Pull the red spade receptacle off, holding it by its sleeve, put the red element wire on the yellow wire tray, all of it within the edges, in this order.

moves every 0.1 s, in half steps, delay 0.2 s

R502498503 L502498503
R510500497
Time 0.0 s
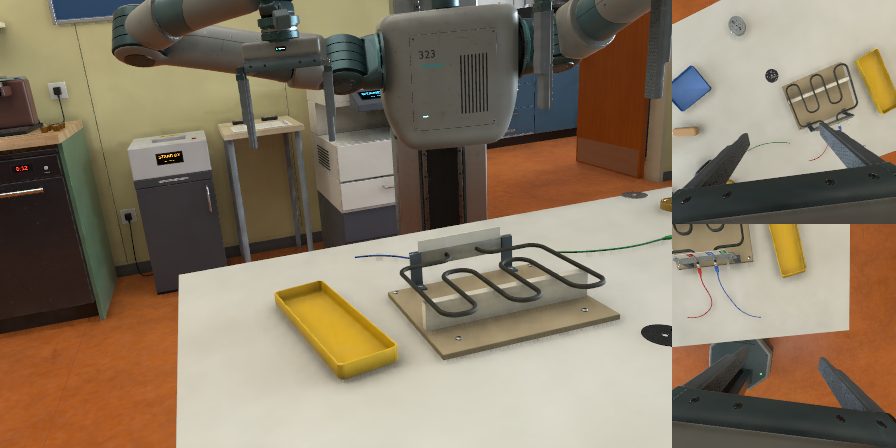C517 R478538501500600500400500500128e407485545 L584524436500600500400500500128e651469486

R524504489497498500490
R549510475496496501500
R574516462494492499481
R597522449494490499500e557468404
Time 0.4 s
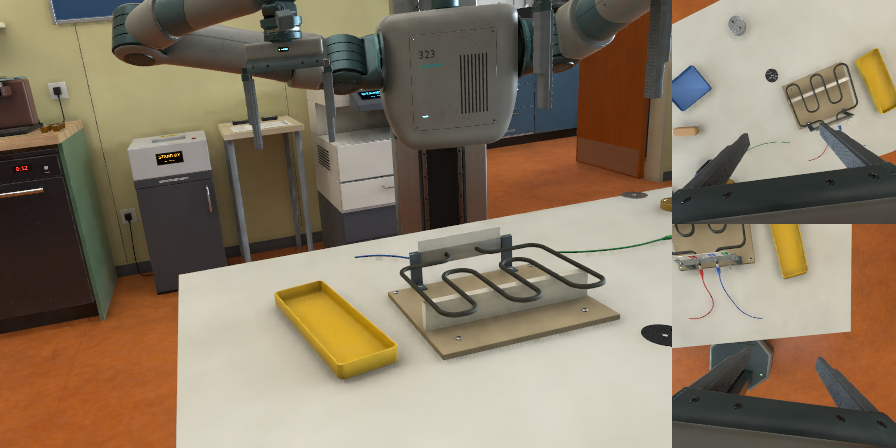C517 R481539500500600499400500500118e408484543 L584524436500600500400500500128e651469486

R610526442492488499477e571466396
R614528438492488499500e579470393
R616530440490488497479e585478395
R616532437490488497500e589486397
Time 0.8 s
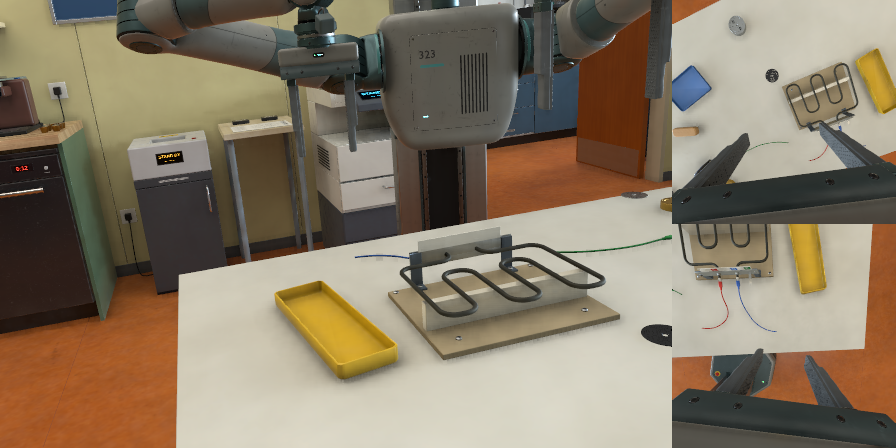C517 R496543491500600496400500494076e417479529 L584524436500600500400500500128e651469486

R617534439490488497485e593494402
R616536437490488497500e597500406
R614540438490488497496e596508412
R612546438490490497500e595516418
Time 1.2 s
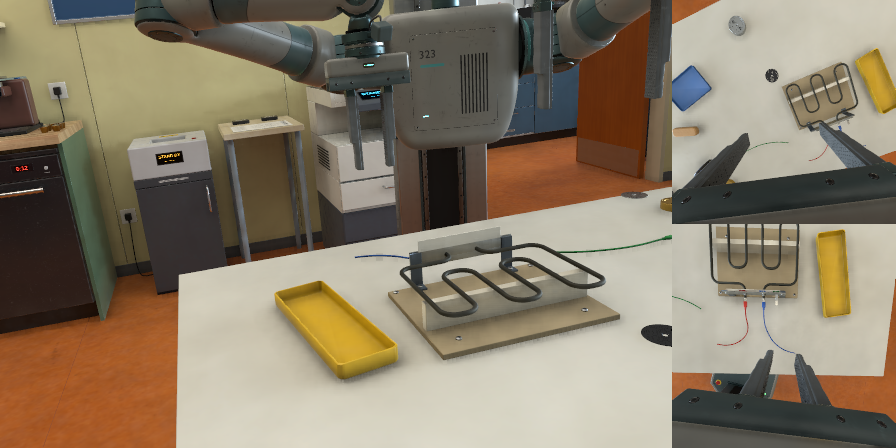C517 R515549480501600492401500487040e431476511 L584524436500600500400500500128e651469486

R610552439490490497500e596526422
R601560441490488497500e591532431
R590566447490488497500
R569566459490492497500
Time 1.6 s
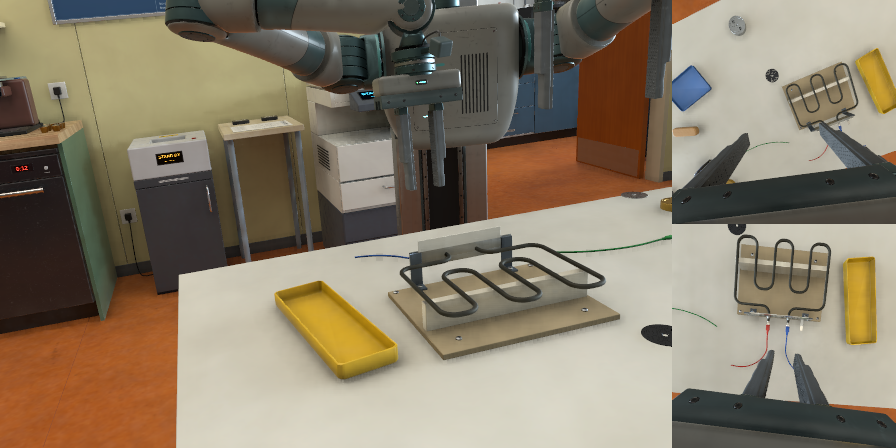C517 R536558468503599487402500480036e452478494 L584524436500600500400500500128e651469486

R543558474
R522542486496498498500 L500498503
hold
hold
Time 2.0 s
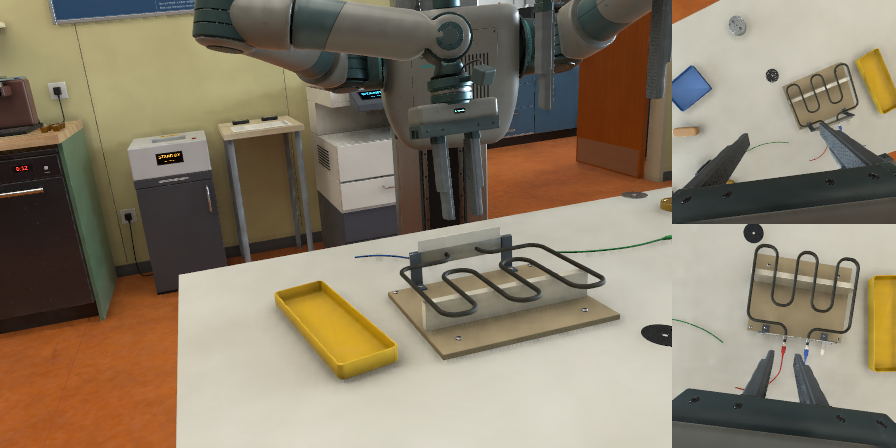C517 R545568463504599484403500476036e460483488 L584524436500600500400500500128e651469486

hold
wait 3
R501496504
hold
hold
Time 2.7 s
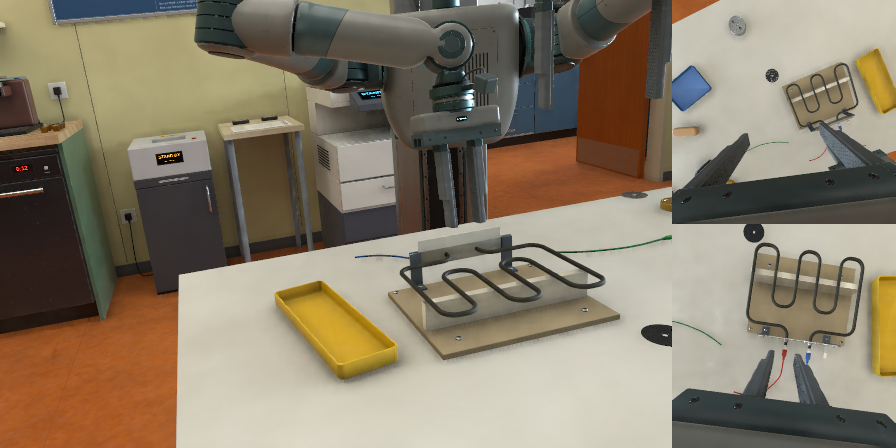C517 R545570462504598483403500476036e461485487 L584524436500600500400500500128e651469486

hold
R500500503500500500495
R500510500
R499522498500500500492
R500534497
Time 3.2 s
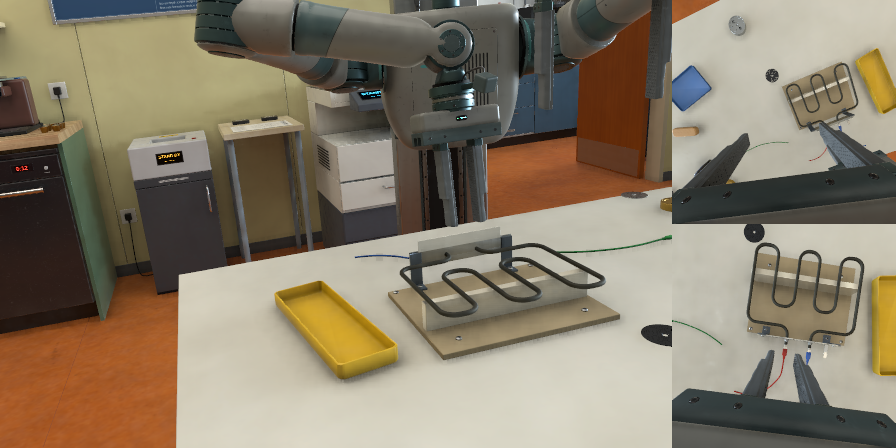C517 R546570462504598483403500476034e461485487 L584524436500600500400500500128e651469486

R500536497500500500496
R500534497
R499528498
R500518500
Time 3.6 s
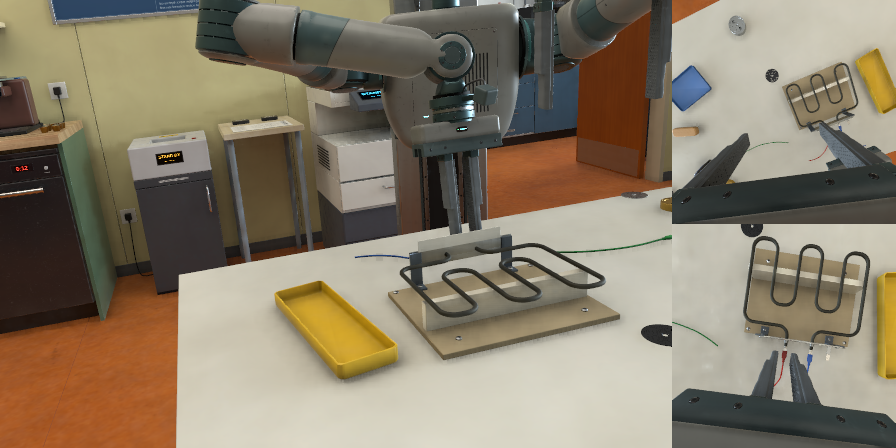C517 R545575462504599484403500476022e461488486 L584524436500600500400500500128e651469486

hold
hold
hold
R500498503500500500478
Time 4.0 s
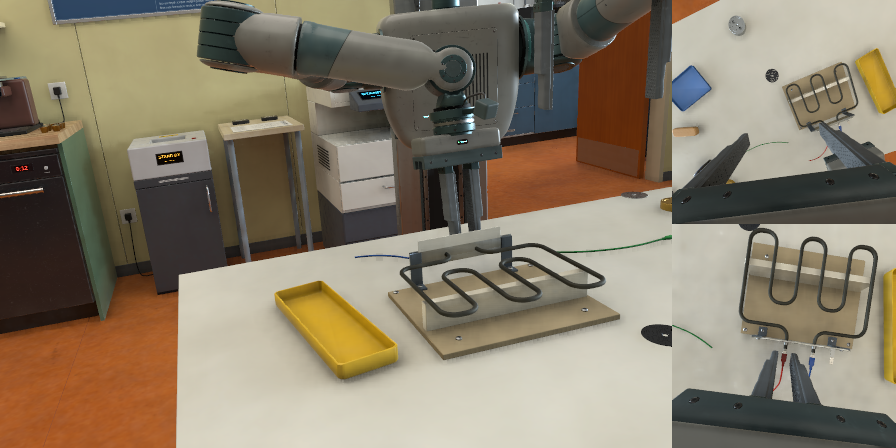C517 R545578461504599483403500476022e461491486 L584524436500600500400500500128e651469486

hold
hold
hold
R500498503
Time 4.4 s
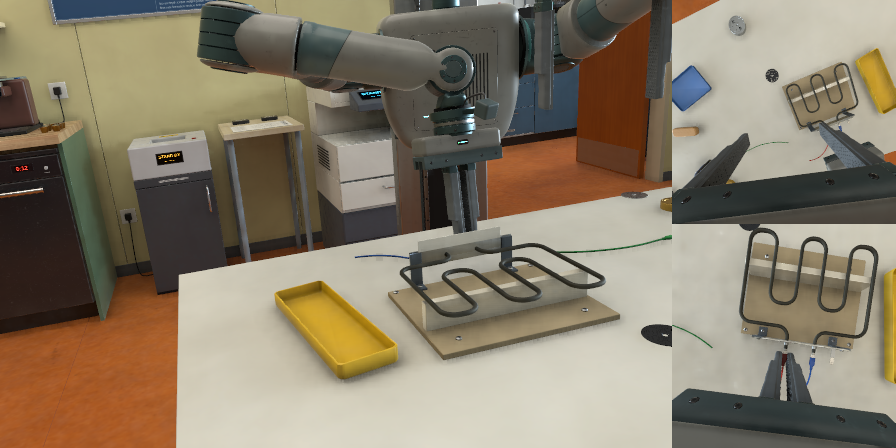C517 R545578461504599483403500476009e461491486 L584524436500600500400500500128e651469486

R499498506
R497498510
R497498515
R494498522
R494498528
R492498535
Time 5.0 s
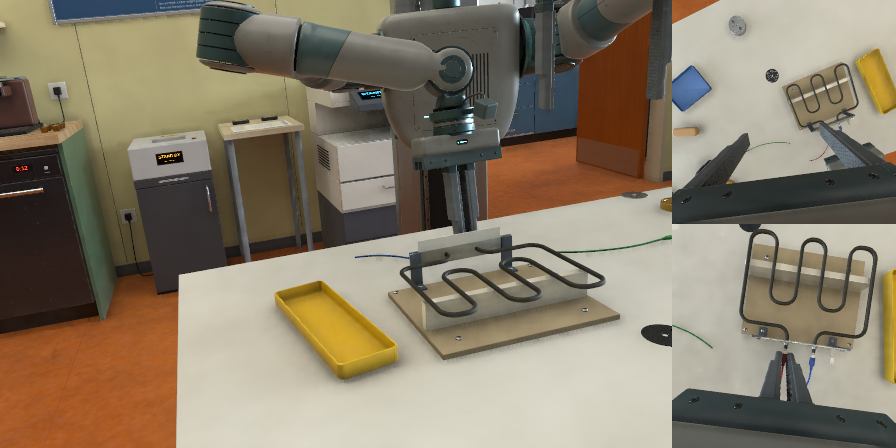C517 R545578461505598482403500476009e461491486 L584524435500600500400500500128e651469486

R492498535
R493498526e497496502
hold
R499500506
